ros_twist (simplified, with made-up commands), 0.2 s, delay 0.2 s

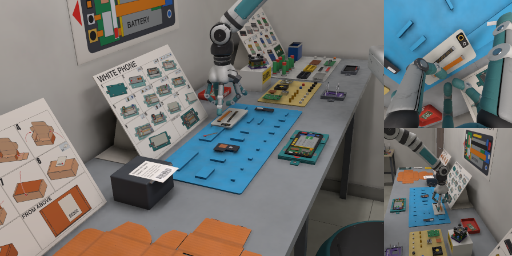R 652 -27 63, 0 0 -100, 94 -34 0, 17, tips 0 -17 133, 113 -37 129, 10 13 133, -10 13 133, -111 -36 131. Base. Camera 519 1361 576, 16 -90 -39, -99 -15 -6

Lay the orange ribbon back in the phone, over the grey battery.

twist: {linear: {x: -0.009, y: -0.004, z: -0.073}, angular: {x: 0.00, y: 0.00, z: 0.00}}
gripper: {position: 0.018}
thumb: {thumb_x: 0.000, thumb_y: 0.000, thumb_z: 0.000}
index: {index_x: 0.007, index_y: -0.001, index_z: -0.007}
middle: {middle_x: 0.000, middle_y: 0.000, middle_z: 0.000}
ring: {ring_x: 0.000, ring_y: 0.000, ring_z: 0.000}
little: {little_x: 0.000, little_y: 0.000, little_z: 0.000}
cmd_vel: {linear: {x: 0.000, y: 0.000}, angular: {z: 0.00}}
